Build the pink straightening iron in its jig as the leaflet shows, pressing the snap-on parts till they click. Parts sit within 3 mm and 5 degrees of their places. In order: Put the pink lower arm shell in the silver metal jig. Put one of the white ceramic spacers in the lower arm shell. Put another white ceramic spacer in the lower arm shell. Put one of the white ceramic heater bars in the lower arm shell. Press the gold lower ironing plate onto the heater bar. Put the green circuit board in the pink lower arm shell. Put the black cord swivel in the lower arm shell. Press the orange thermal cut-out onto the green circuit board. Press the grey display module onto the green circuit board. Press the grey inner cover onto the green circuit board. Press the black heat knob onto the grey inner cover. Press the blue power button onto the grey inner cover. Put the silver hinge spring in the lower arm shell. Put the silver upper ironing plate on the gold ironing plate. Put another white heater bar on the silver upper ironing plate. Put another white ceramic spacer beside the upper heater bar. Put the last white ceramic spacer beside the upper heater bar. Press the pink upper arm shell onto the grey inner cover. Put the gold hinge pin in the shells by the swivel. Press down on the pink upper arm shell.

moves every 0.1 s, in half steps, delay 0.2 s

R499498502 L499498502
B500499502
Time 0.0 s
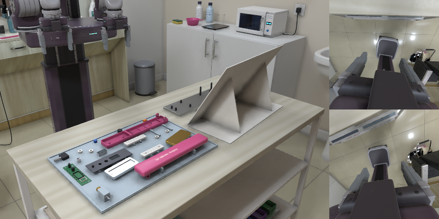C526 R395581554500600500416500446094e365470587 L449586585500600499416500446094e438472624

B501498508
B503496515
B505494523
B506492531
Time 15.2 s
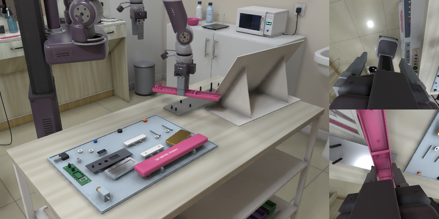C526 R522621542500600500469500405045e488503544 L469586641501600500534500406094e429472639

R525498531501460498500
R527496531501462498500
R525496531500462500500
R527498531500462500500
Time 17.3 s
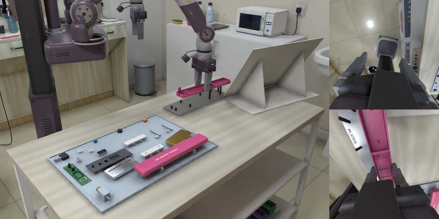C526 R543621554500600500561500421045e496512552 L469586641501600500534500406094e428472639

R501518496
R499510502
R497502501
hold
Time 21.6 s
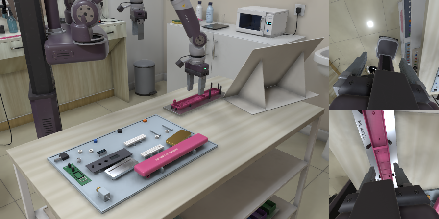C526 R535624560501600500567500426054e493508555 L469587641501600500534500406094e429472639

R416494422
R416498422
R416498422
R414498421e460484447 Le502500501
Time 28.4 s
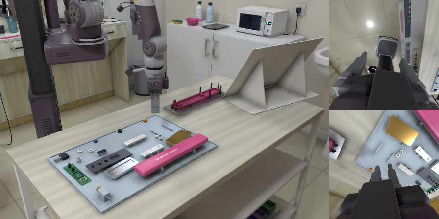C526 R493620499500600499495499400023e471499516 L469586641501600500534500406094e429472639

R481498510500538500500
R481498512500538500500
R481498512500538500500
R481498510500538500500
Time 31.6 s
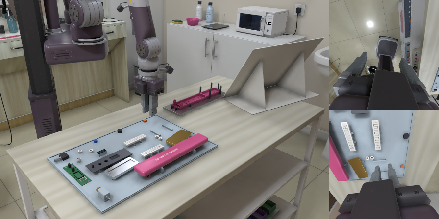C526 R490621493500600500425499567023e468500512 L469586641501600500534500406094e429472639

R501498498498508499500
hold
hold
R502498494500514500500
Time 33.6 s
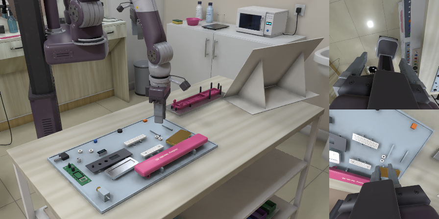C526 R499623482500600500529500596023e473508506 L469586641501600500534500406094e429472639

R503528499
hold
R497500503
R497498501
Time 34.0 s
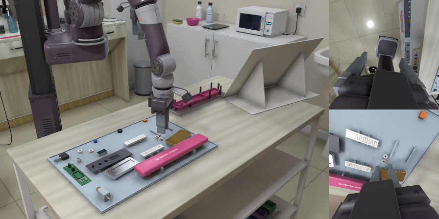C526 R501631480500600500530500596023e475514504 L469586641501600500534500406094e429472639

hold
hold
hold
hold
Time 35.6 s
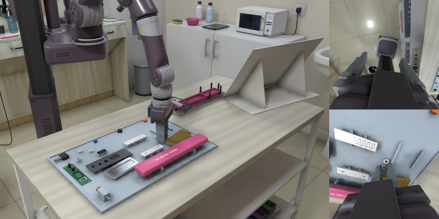C526 R500639480501600500530500595019e477520502 L469586641501600500534500406094e429472639

hold
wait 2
R497484501
R497466501
R497438501
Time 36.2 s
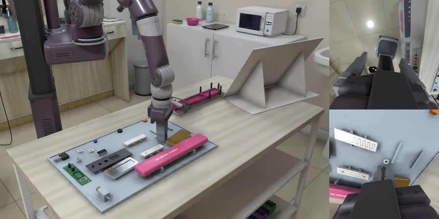C526 R500639480501600500530500595012e477520502 L469586641501600500534500406094e429472639

R496420505500498500500
R489426513500488500500
R481446523501478503500
R476470530501470503500
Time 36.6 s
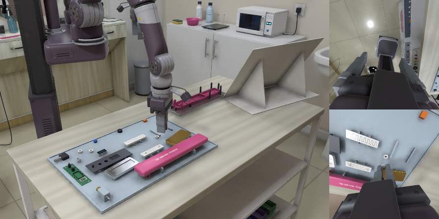C526 R500626481501600499529500596012e473507506 L469586641501600500534500406094e429472639

R473486533502464501500
R470494534500462500500
R470496536500462500500
R470496536500462500500
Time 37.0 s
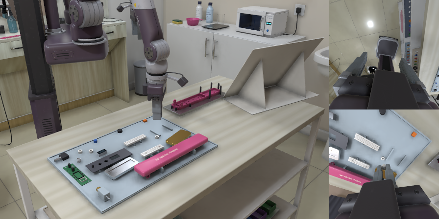C526 R496620486500600500509500600012e470503509 L469586641501600500534500406094e429472639

R468498535502462501500
R470498536502464501500
R469498538502464501500
R468498539500462500500
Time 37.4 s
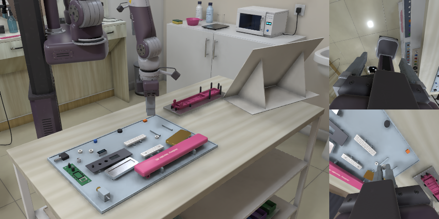C526 R489620493501600499480501598012e468499512 L469586641501600500534500406094e429472639

R467498543500462500500
R476496547500462500500
R488498549502464501500
R502498541502462501500
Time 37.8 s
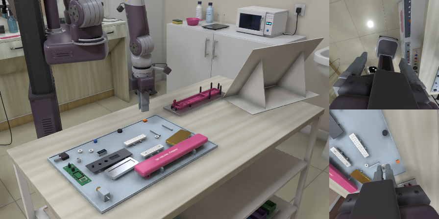C526 R482620503500600500451501587012e466497517 L469586641501600500534500406094e429472639

R510498531500462500500
R511498521500462500500e504502518 Le502500501
R513498518503462499500
R520498522503464499500
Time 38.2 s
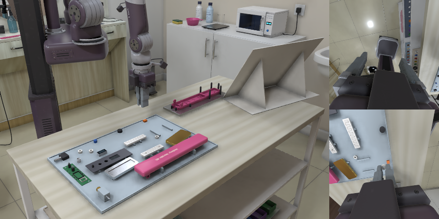C526 R483620511500600499428500570012e467496522 L469586641501600500534500406094e429472639

R526498529500464500500
R531498533500462500500
R533498531501462498500
R533498531501462498500
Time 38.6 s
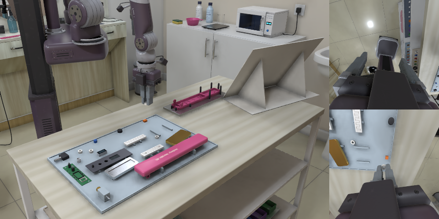C526 R488620516500600500412500547012e471497526 L469586641501600500534500406094e429472639

R531498531501462498500
R529498530500464500500
R531498531500464500500
R531498531503462499500
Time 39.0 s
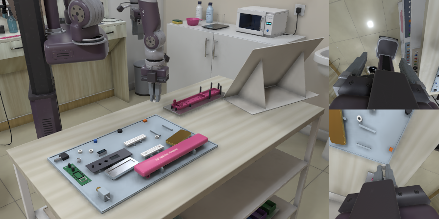C526 R495620522500600500402500520012e475497531 L469586641501600500534500406094e429472639

R531500531503462499500
R531498531501462498500
R531498533500462500500
R531498533500462500500
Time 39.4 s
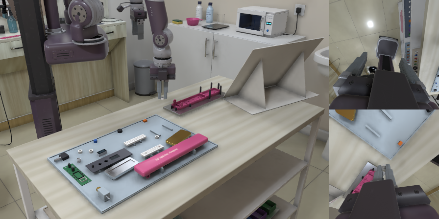C526 R503620529500600500400500492012e478498536 L469586641501600500534500406094e429472639

R531498531501464498500
R529498530503464499500
R531498531503462499500
R531498531500462500500
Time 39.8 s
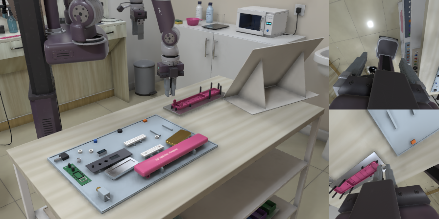C526 R510620536500600500407500464012e481500541 L469586641501600500534500406094e429472639

R531498531500462500500
R529500530500462500500
R531498531501462498500
R531498533501464498500
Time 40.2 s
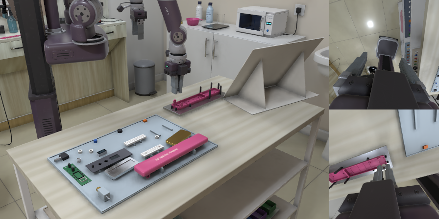C526 R517620543499600500421499439012e485502545 L469586641501600500534500406094e429471639

R531498531501464498500
R531498531501462498500
R531498531502462501500
R531498531502462501500
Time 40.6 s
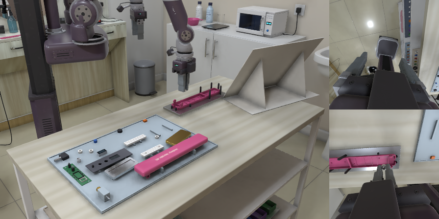C526 R524620549500600500441499419012e488504550 L469586641501600500534500406094e429471639

R528498529501466498500
R517498517501478498500
R504498506
hold
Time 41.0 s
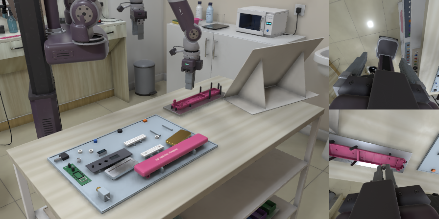C526 R530620555500600500462500408012e490506552 L469586641501600500534500406094e429471639

hold
hold
R512498513500484500500
R526498527500468500500
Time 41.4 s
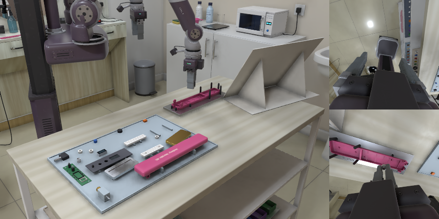C526 R531620556500600500465500406012e490507553 L469586641501600500534500406094e429471639

R532500533500464500500
R531500533501464498500
R529498530501462498500
R529498530501462498500
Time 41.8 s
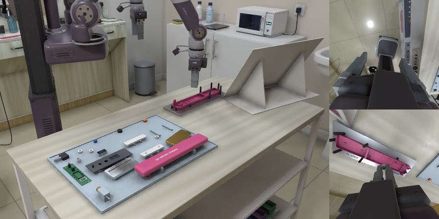C526 R536620561499600500486500401012e493510556 L469587641501600500534500406094e429471639

R531498531501462498500
R533498531501462498500
R533498531500462500500
R531498531500462500500
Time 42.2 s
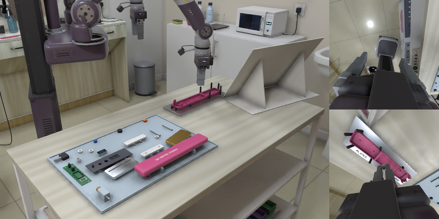C526 R542620567500600500511500401012e495513559 L469586641501600500534500406094e429471639

R528498529501462498500
R523498524501464498500
R517498517501464498500
R514500514501464498500
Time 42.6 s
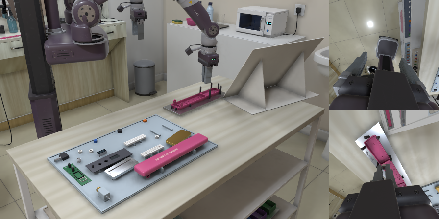C526 R549620574499600500539500408012e498518563 L469587641501600500534500406094e429471639

R518508520500468500500
R526518527500474500500
R524538526501484498500
R518550520
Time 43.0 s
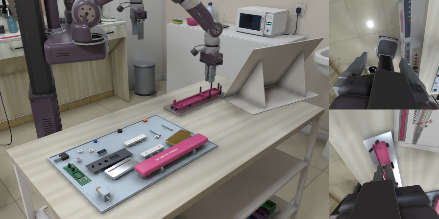C526 R554622578499600499564500423012e501525566 L469586641501600500534500406094e429471639

R509544510
R501528503
hold
hold
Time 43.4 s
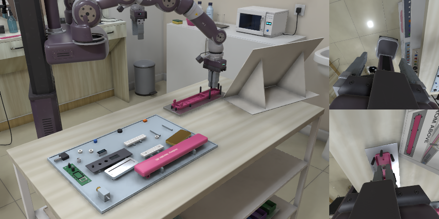C526 R558630582500600500567500426012e503534568 L469587641501600500534500406094e429471639

R498498499
hold
hold
hold
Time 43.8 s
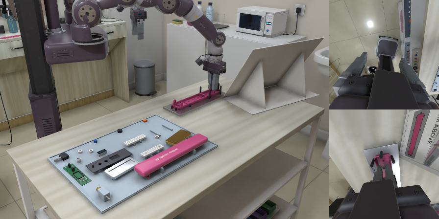C526 R558632582500600500567500426012e503535568 L469586641501600500534500406094e429471639

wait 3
R499502502
R499504504
R500506504
R501506503
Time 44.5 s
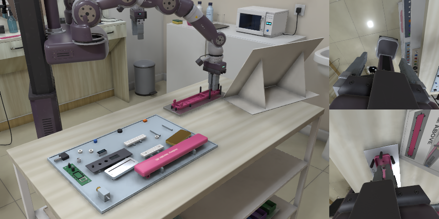C526 R558633582500600500567500426012e503536568 L469586641501600500534500406094e429471639

R501510503
R502512505
R502510505
R501508503
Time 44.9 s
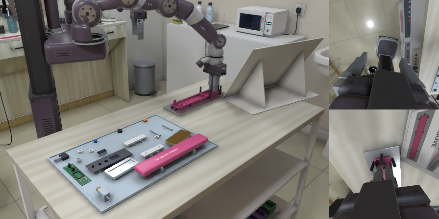C526 R559635583500600500567500426012e503539568 L469586641501600500534500406094e429471639

R500504500
R496502499
R496502499
hold
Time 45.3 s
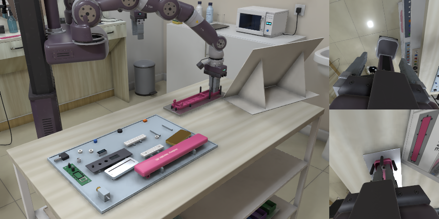C526 R559636583500600500567500426012e503541568 L469586641501600500534500406094e429471639

hold
R498500499500500500510
R498500499500500500505
hold
R498498499500500500497
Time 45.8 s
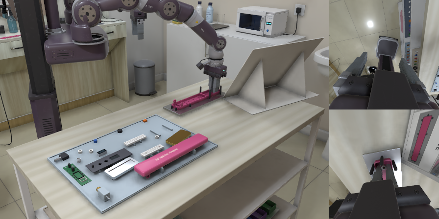C526 R559637583500600500567500426018e503541568 L469586641501600500534500406094e429471639

hold
R498498499500500500496
hold
R497498501500500500503
hold
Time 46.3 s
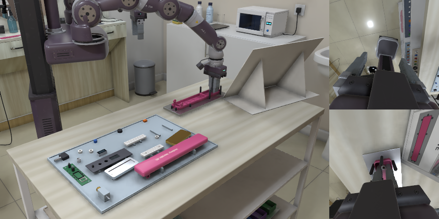C526 R559637583500600500567500426014e503541568 L469587641501600500534500406094e429471639

hold
hold
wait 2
R498484499
R496466499
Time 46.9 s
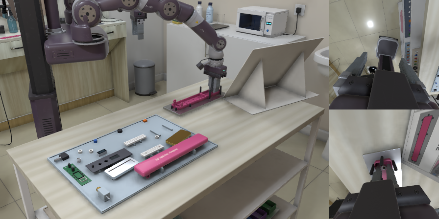C526 R559637583500600500567500426017e503541568 L469586641501600500534500406094e429471639

R495440496
R489422490
R466432466
R439458441
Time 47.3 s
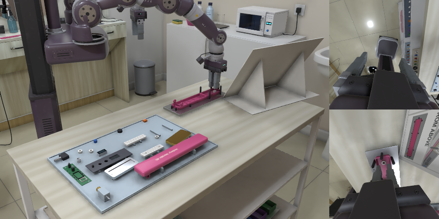C526 R559626582501600500567499426017e502530567 L469587641501600500534500406094e429471639

R425478427
R420490421
R421496420
R421498420
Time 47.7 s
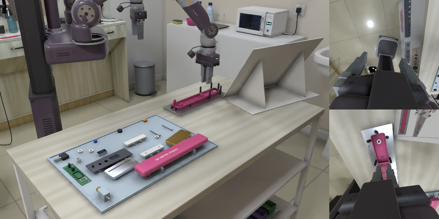C526 R545620568501600500567499426017e496514560 L469586641501600500534500406094e429471639

R420498421
R420498421
R418498421
R418498421
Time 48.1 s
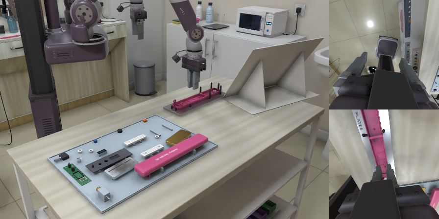C526 R529620551501600500567500426017e489505550 L469586641501600500534500406094e429471639

R421498420
R420498421
R420498421
R420498421499500502506
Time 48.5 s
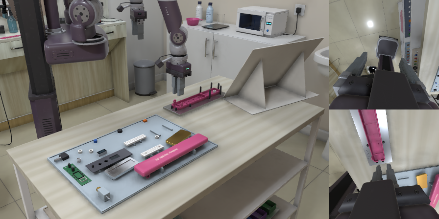C526 R514620536501600501567500426017e484501541 L469586641501600500534500406094e429471639

R422498422
R422498422
R420498421
R422498422
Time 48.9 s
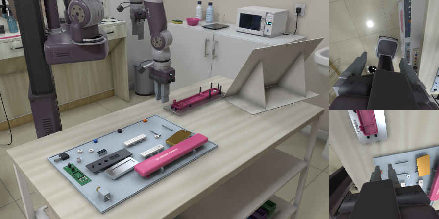C526 R498620518501600501567500426023e476498529 L469586641501600500534500406094e429472639

R422498422
R420500421
R420500421
R420498421497498501500
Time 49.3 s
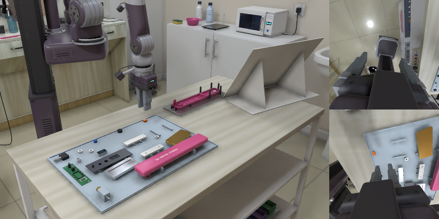C526 R482620501501600501567500426023e467497517 L469586641501600500534500406094e429472639

R422498422
R422500422
R422500422
R422500422
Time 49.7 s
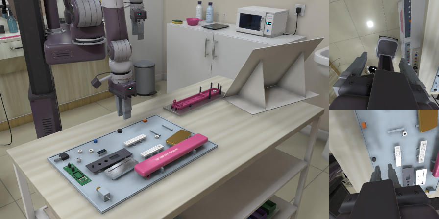C526 R466620484501600501568500426023e455497506 L469586641501600500534500406094e429472639

R422506422
R427516426
R447534446
R469546469
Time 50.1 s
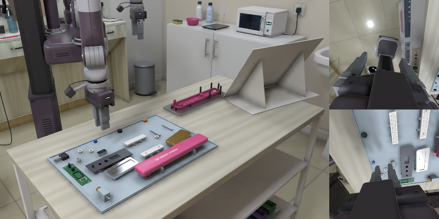C526 R448622466501600501568500426023e441502494 L469586641501600500534500406094e429472639

R485542488
R494528498
R497512501
hold
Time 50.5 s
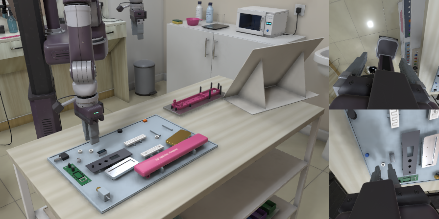C526 R444630461500600500568500426023e439509489 L469586641501600500534500406094e429472639

hold
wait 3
R500498500
hold
hold
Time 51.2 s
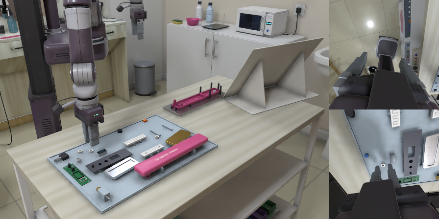C526 R443631461500600500568500426023e439510489 L469586641501600500534500406094e429472639

hold
R497510503
R494522504
R494530504
R495532502
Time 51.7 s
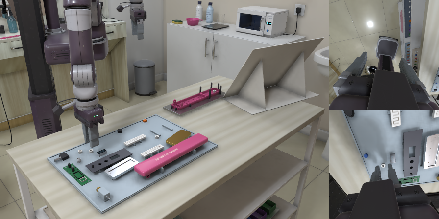C526 R443634461500600500568500426023e439512488 L469586641501600500534500406094e429472639

R497524503
R499514502
hold
R499500502
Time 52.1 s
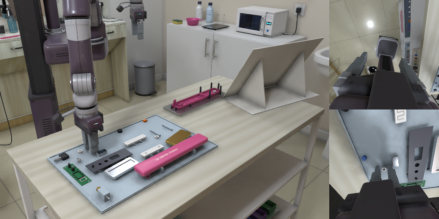C526 R442639461500600500568500426023e438517486 L469586641501600500534500406094e429472639

R499498502500500500477
hold
hold
hold
